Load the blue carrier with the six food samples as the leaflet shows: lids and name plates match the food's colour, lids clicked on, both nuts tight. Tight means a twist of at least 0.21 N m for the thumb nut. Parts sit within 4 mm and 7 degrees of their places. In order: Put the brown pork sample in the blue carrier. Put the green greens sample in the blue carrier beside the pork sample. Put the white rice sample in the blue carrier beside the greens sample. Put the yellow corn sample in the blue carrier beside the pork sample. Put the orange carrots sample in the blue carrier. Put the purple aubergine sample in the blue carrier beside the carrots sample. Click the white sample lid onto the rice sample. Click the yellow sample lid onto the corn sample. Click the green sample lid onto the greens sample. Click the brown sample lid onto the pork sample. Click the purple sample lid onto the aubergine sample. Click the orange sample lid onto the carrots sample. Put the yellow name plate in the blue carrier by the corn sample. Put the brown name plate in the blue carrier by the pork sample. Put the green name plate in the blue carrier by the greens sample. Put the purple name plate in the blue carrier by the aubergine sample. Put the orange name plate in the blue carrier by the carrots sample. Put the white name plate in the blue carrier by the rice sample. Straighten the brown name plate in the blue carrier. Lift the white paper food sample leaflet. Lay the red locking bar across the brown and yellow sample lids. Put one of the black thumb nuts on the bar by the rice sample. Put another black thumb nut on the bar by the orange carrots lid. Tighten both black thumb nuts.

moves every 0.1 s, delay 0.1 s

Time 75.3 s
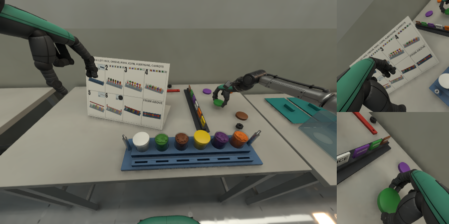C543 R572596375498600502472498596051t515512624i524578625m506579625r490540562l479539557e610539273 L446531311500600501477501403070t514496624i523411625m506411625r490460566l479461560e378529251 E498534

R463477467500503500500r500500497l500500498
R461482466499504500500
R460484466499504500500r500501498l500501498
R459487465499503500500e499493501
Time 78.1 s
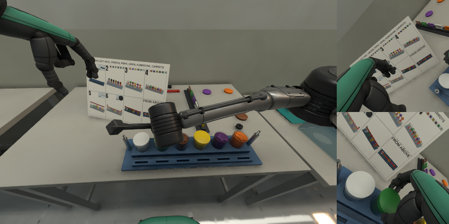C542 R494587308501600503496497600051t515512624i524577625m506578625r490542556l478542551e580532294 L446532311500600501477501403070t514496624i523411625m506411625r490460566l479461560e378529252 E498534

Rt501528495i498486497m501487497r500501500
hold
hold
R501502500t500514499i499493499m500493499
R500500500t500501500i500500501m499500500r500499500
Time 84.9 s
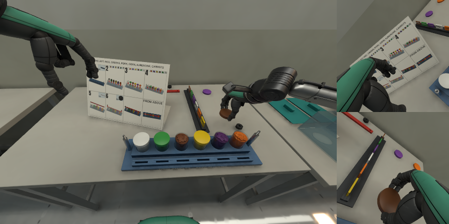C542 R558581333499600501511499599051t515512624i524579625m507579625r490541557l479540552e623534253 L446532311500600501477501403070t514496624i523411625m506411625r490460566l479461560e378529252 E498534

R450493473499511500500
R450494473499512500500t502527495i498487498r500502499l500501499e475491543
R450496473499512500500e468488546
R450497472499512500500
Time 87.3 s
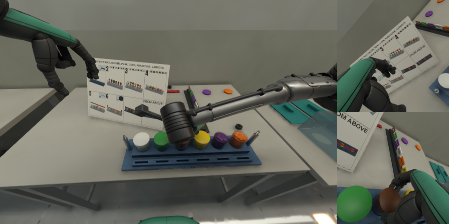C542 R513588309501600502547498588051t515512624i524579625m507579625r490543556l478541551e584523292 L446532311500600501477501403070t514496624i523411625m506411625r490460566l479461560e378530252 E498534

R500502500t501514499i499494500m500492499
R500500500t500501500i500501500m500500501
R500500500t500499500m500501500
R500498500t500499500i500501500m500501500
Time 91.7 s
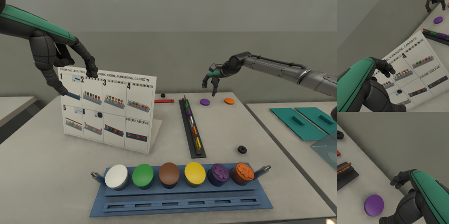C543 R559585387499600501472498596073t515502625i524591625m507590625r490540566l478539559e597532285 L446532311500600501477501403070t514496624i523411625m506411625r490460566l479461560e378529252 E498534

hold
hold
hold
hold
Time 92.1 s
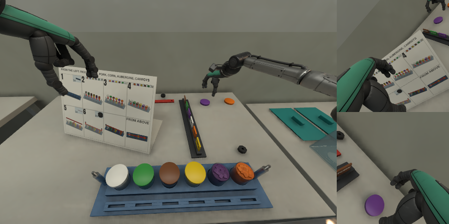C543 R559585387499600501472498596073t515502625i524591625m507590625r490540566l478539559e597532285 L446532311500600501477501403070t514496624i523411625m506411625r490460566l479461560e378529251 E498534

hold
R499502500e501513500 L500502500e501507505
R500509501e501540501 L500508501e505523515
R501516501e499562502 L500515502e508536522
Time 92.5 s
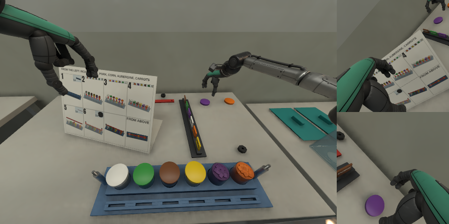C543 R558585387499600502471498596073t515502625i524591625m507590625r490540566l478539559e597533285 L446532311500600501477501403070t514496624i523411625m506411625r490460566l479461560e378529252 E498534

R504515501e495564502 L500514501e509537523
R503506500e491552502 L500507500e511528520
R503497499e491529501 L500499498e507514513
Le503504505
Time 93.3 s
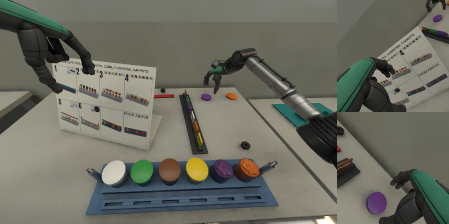C544 R559584385499600501472498596073t515502625i524591625m507591625r490540566l478539559e595554283 L446530309500600501477501403070t514496624i523411625m506411625r490460566l479461560e382539259 E498534

R494531500
R494536499
R497529499
R500518500
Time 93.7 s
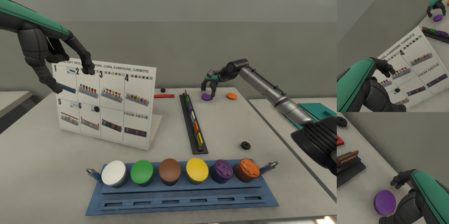C544 R557595385499600501472498596073t515502625i524591625m507591625r490540566l478539559e594558282 L446530308500600501477501403070t514496624i523411625m506411625r490460566l479461560e382539259 E498534

R501512499i500499500m500499500
R500507500t500506500i500493500m500493500
R500504500t500511500i500488500m500488500
Rt500512500i500488500m500488500
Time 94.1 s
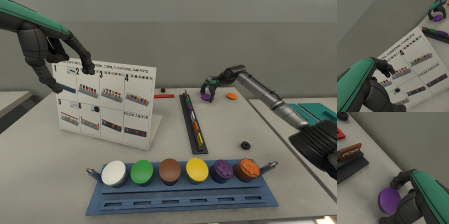C544 R557599385499600501472498596064t515504624i524584625m507584625r490540566l478539559e593560282 L446530309500600501477501403070t514496624i523411625m506411625r490460566l479461560e382539259 E498534

Rt500512500i500489500m500489500
Rt500511500i500495500m500495500
R500502500501499500500t500502500i500499500m500499500
R499491498500495500500t501513499i499496499m500495498r500500498l501500499
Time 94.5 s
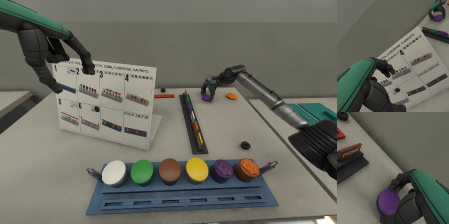C544 R557599385499600502471498596054t515508625i524577626m507577626r490540566l478539559e593560282 L446530309500600501477501403070t514496624i523411625m506411625r490460566l479461560e382539259 E498534

R499476494500490500500t501523498i499490498m499490497r500500497l501500497
R497465483501482500500t502527496i498487498m499487496r500500497
R495465467500474500500r500500497l501500497
R493470456500469500500t502527495i499485497m500485496r500500497
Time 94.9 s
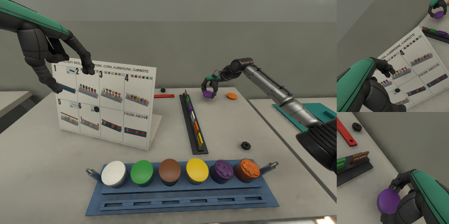C544 R556590380499600502454498589051t515510624i524576625m506577625r490540563l479539556e596558280 L446530308500600500477500403070t514496624i523411625m506411625r490460566l479461560e382539259 E498534

R492475451500468500500i499485497r500500497l500501498
R492481448499468500500t501527496r500500497l500500498
R491484447499467500500e518495483
R491486446499467500500r500501497l500501498
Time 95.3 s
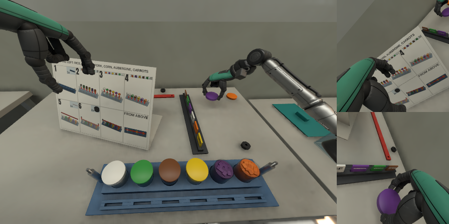C544 R552580357499600502416498555051t515510624i524576625m506576625r491540559l479539553e607556271 L446530309500600500477500403070t514496624i523411625m506411625r490460566l479461560e382539259 E498534

R491488446498467500500
R490490445498467500500
R490491445498467500500r499501499l500501499
R491492445499468500500
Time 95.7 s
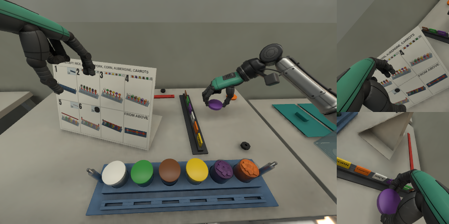C544 R548575334499600501401498511051t515509624i524576625m506576625r490541557l479541552e612556266 L446531309500600500477500403070t514496624i523411625m506411625r490460566l479461560e382539259 E498534

R491494445499468500500
R491494445498467500500m500487497r500502499
R490495445498467500500e504498496
R490496445498467500500
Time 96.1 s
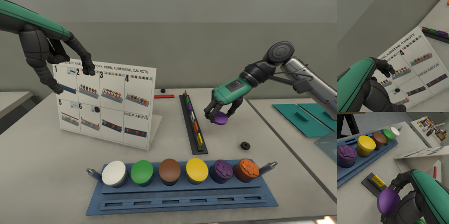C544 R544573312498600501406498466051t514510624i524576625m506576625r490543556l478541551e614555262 L446531309500600501477501403070t514496624i523411625m506411625r490460566l479461560e382539259 E498534

R490497445499468499500
R491498445499468499500
R491500444499468500500
R491503449498470500500
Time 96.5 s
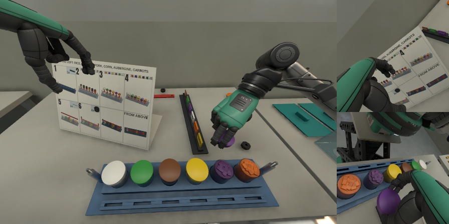C544 R541572292499600500427499432051t514510624i524576625m506576625r490543556l478541551e615555262 L446530309500600501477501403070t514496624i523411625m506411625r490460566l479461560e382539259 E498534

R493507457498474500500e496503504
R495506473499482500500e498499503
R498503488499492500500
hold
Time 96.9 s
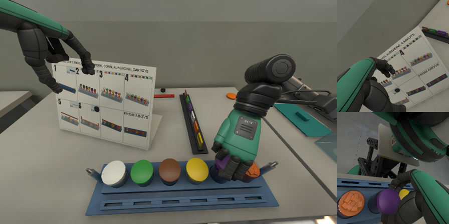C544 R538574277499600499452499412051t514510624i524576625m506576625r490543556l478541551e614556262 L446530309500600501477501403070t514496624i523411625m506411625r490460566l479461560e382539259 E498534

Rt503528496
hold
hold
hold
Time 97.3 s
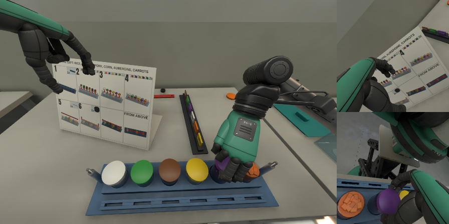C544 R538574277499600498452498412051t515510624i524576625m506576625r490543556l478541551e614557262 L446531309500600501477501403070t514496624i523411625m506411625r490460566l479461560e382539259 E498534

R500500500
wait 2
R500505498500500499500
R500510496
R500512496
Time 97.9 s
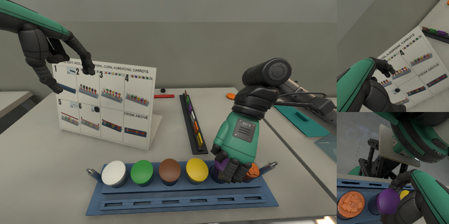C544 R538576276500600498452498412051t515510624i524576625m506576625r490543556l478541551e614557262 L446531309500600501477501403070t514496624i523411625m506411625r490460566l479461560e382539259 E498534

R500511498
R499512499
R499513500
R500510500
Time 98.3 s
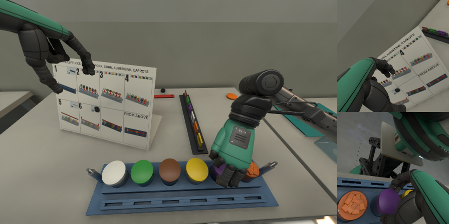C544 R538581275500600498452498412051t515509624i524575625m506576625r490543556l478541551e614558260 L446531309500600501477501403070t514496624i523411625m506411625r490460566l479461560e382539259 E498534

hold
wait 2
R500502500t501515499i499494499m500494499
R500500500t500499500i500499500m500499500
Ri500501500m500501500
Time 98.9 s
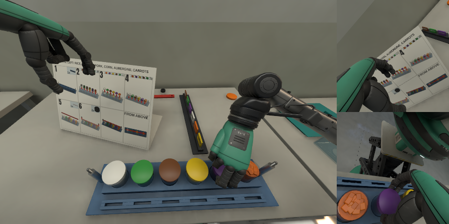C544 R538581275500600498452498412051t515509624i524575625m506576625r490543556l478541551e615558260 L446531309500600501477501403070t514496624i523411625m506411625r490460566l479461560e382539259 E498534

R500499500t500499500i500502500m500502500
R501489500500501500500t500499500i500502500m500502500
R502477502500504500500
R508474514500513500500t500495500i500509500m500509500r500499502l500499502
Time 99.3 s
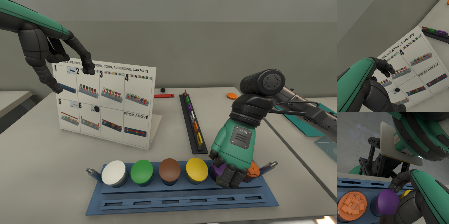C544 R538576275500600498450498413057t515506624i524578625m506578625r490543556l478541551e614557261 L446530309500600501477500403070t514496624i523411625m506411625r490460566l479461560e382539259 E498534

R515479528500523500500t500493500i500513500m500512500r500500504l501497503
R521486539500529500500t500496500m500510500r500499504l500498505
R524491545500532500500t500501500i499505500r500497504l500499503
R525495547500534500500t500502500r500497504l500500502
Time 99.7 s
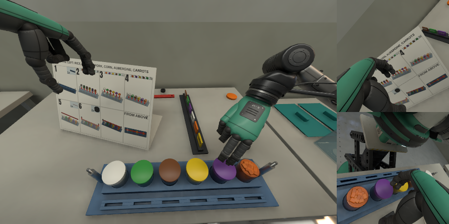C544 R546570290499600498421498439074t515501624i524590625m507590625r490541561l478539556e619551256 L446530309500600501477501403070t514496624i523411625m506411625r490460566l479461560e382539259 E498534

R525497548500535500500r500499505l501500502e509487487
R525499548501534500500e507489490
R525500548501534499500r500500502l501500502e505492493
R525502548501534499500r500500501l500500502
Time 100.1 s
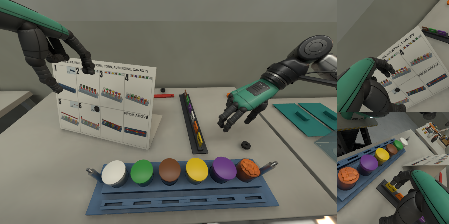C544 R555569308498600498403498477073t515502624i523591625m506590625r490540565l479539558e622548252 L446530308500600501477501403070t514496624i523411625m506411625r490460566l479461560e382539259 E498534

R526502548501534500500
R525503548501534500500
R525504548501534500500
R524505548501534500500
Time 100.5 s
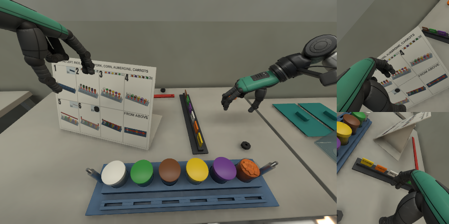C544 R566570328498600498404498526073t515502624i523591625m506590625r490540566l478539559e622547252 L446530308500600501477501403070t514496624i523411625m506411625r490460566l479461560e382539259 E498534

R525505548501535499500
R524506548501535499500
R524507548501534499500
R524507548501534499500
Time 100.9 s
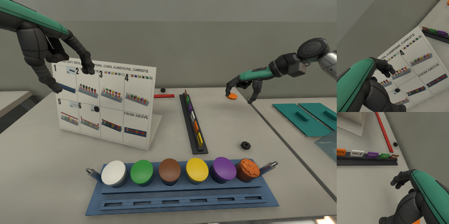C544 R578573350497600499432499573073t515502624i523591625m506590625r490540566l478539559e619549258 L446530308500600501477501403070t514496624i523411625m506411625r490460566l479461560e382539259 E498534

R524508548501534499500
R524510548501535499500
R524511548502535499500e483500524
R523512547502534499500
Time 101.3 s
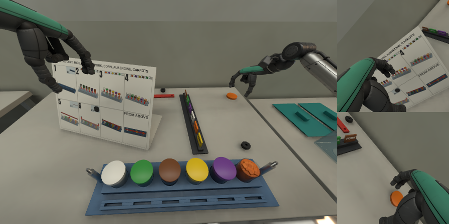C544 R589577370498600500475500597073t515502624i523591625m506591625r490540566l478539559e612550267 L446530308500600501477501403070t514496624i523411625m506411625r490460566l479461560e382539259 E498534

R522514545501533499500
R518518539501530499500
R513519530501525498500
R507513517501515498500
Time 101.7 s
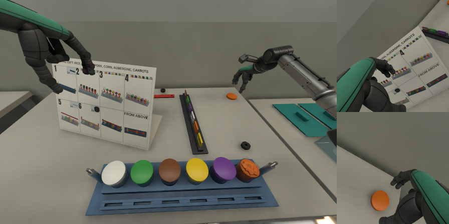C544 R597583386498600501517500599073t515502624i523591625m506591625r490540566l478539559e602550278 L446530309500600501477500403070t514496624i523411625m506411625r490460566l479461560e382539259 E498534

R501505506501506499500
hold
hold
R497517500501500499500
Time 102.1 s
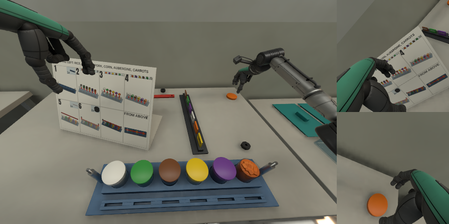C544 R598585388499600502522499597073t515502624i523591625m506591625r490540566l478539559e601550280 L446530309500600501477501403070t514496624i523411625m506411625r490460566l479461560e382539259 E498534

R495533500501500498500
R496535499
R498525500
R500516500
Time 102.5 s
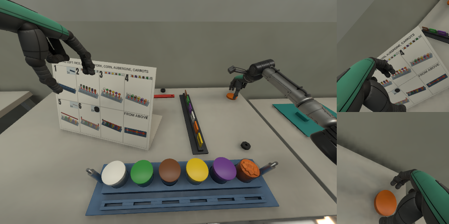C544 R596596388500600502522498597073t515502624i523591625m506591625r490540566l478539559e600554278 L446530309500600500477500403070t514496624i523411625m506411625r490460566l479461560e382539259 E498534

R500511499t500503500i500496500m500497500
R500505499t500509500i500491500m500492500
R500503500t500512500i500487500m500488500
Rt500512500i500488500m500488500
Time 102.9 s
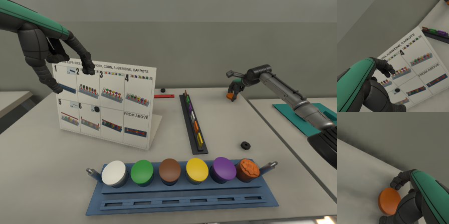C544 R596599388500600502522498597060t515507624i523582625m506583625r490540566l478539559e600556278 L446530309500600501477501403070t514496624i523411625m506411625r490460566l479461560e382539259 E498534

Rt500512500i500494500m500490500
Rt500501500i500501500m500500499
R501500500t501511500i500497500m500497499r500500499l500500499
R500489499500499500500t501522498i499491499m500492498r500500497l501500497
R499475498500498500500t502528496i499487498m499488497
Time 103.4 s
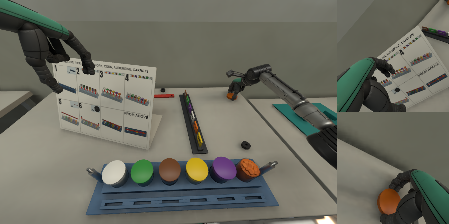C544 R596599388500600502522498597053t515510625i524578625m507579625r490540565l478539559e600556278 L446530309500600501477501403070t514496624i523411625m506411625r490460566l479461560e382539259 E498534

R496462494501496500500t501525496m499487497r500500497l501501497e510486496
R492458487500494500500t502527495i499485497m500484496r500500497
R487460479500494500500r500500497l501501498
R482465474500494500500m500485496r500500497l500500498
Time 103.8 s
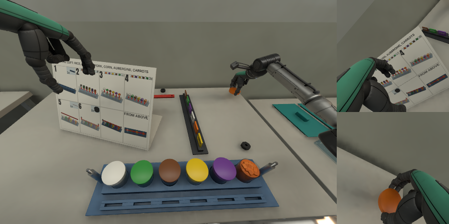C544 R594584384500600502516498599050t515512625i524577625m506578625r490540561l479540555e605551275 L446531309500600501477501403070t514496624i523411625m506411625r490460566l479461560e382539259 E498534

R479471469499493500500
R478478467499493500500i498487498r500501497l500500498
R479489469499494500500
R483497475499496501500
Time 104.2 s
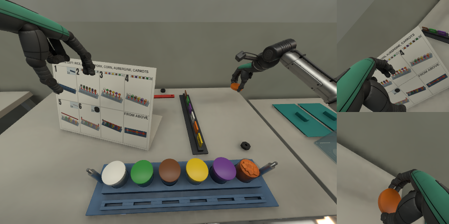C544 R585574372501600503507497600050t515512625i524576625m506578625r490541558l479540553e612550268 L446531309500600500477500403070t514496624i523411625m506411625r490460566l479461560e382539259 E498534

R490501486499498501500r499501499l500501499
hold
hold
Rr500501499l500501499
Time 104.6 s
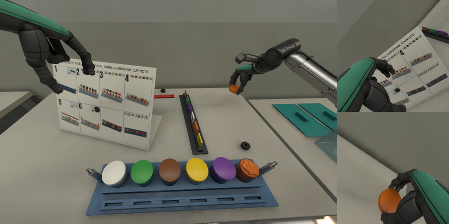C544 R582574367500600502504498600050t515512625i524576625m506578625r490541557l478541552e613550266 L446531309500600501477500403070t514496624i523411625m506411625r490460566l479461560e382539259 E498534

hold
B493500500
B480500500
B464500500
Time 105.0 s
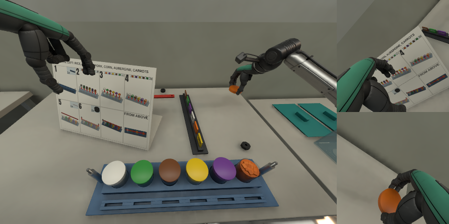C544 R582574366500600502504498600050t515512625i524577625m506578625r490542556l478542551e613550265 L446531309500600500477500403070t514496624i523411625m506411625r490460566l479461560e382539258 E498534

B452500500
B444500500
B439500499
B438501499
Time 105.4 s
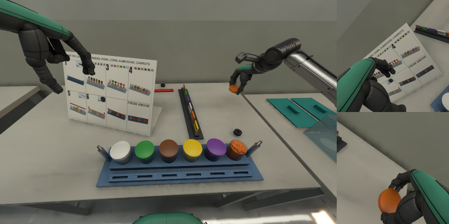C544 R582574367500600502504498600050t515512625i524577625m506578625r490542556l478542551e614550263 L446530309500600501477501403070t514496624i523411625m506411625r490460566l479461560e382539256 E498534

B442501500
B449500500
B460500500
B473500500
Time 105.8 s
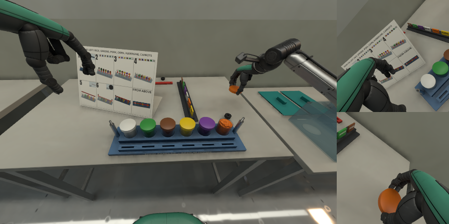C544 R582574367500600502504498600050t515512625i524576625m506578625r490542556l478542551e614550265 L446530309500600501477501403070t514496624i523411625m506411625r490460566l479461560e382539258 E498534

B488500500
hold
hold
hold
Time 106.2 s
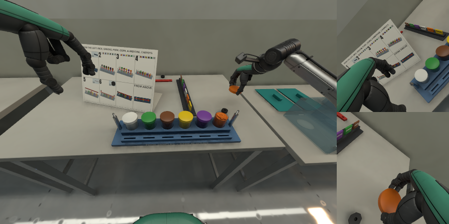C544 R582574367500600502504498600050t515512625i524576625m506578625r490542556l478542551e613550266 L446531309500600501477501403070t514496624i523411625m506411625r490460566l479461560e382539260 E498534

hold
hold
hold
hold
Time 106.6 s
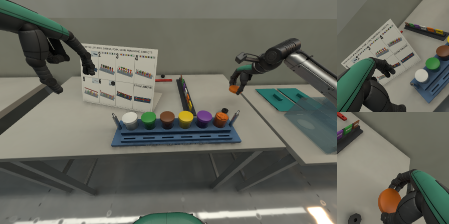C544 R582574367500600502504498600050t515512625i524576625m506578625r490542556l478542551e613550266 L446530309500600501477501403070t514496624i523411625m506411625r490460566l479461560e382539260 E498534

R492494490500497500500
R484487476500494500500
R477484464500491500500
R472487458500490500500
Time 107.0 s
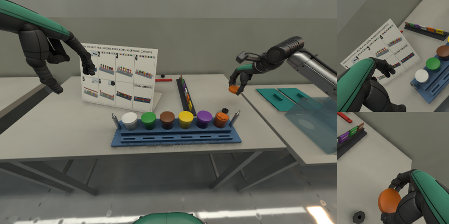C544 R577571360500600502499498600050t515512625i524577625m506578625r490542556l478542551e616549262 L446531309500600500477500403070t514496624i523411625m506411625r490460566l479461560e382539259 E498534

R469492454499489500500
R468495454499489501500
R468500454499489501500
R469505455499489500500
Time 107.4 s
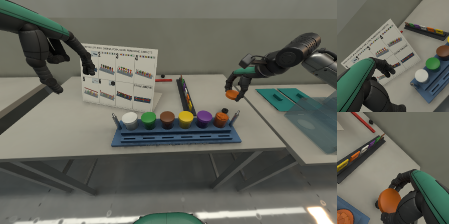C544 R566568344499600502486498599050t515512625i524576625m506578625r490542556l478542551e620547255 L446531309500600500477500403070t514496624i523411625m506411625r490460566l479461560e382539259 E498534

R475513463499490500500
R482519473499492501500
R490515486499495501500
R496506495
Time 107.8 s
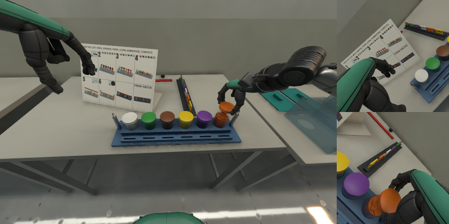C544 R555574328499600501471498596050t515512625i524576625m506578625r490542556l478542551e624544247 L446531309500600500477501403070t514496624i523411625m506411625r490460566l479461560e382539259 E498534

hold
R500500500499500500500
hold
hold
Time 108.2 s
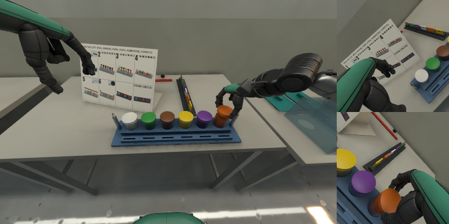C544 R555574328498600500471499596050t515512625i524576625m506578625r490542556l478542551e624544247 L446531309500600501477501403070t514496624i523411625m506411625r490460566l479461560e382539259 E498534

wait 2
R499504499t501527495m500486497r500501500
R499510498
R499512498500500499500
R500511499
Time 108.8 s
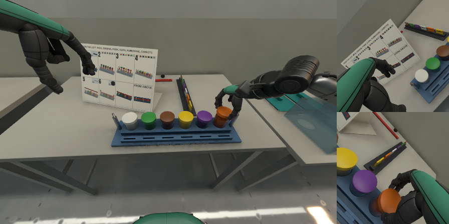C544 R555577327499600500471499596050t515512625i524576625m506578625r490543556l478542551e624544246 L446531309500600501477501403070t514496624i523411625m506411625r490460566l479461560e382539259 E498534

R499512500
R500513500
R500509500
hold
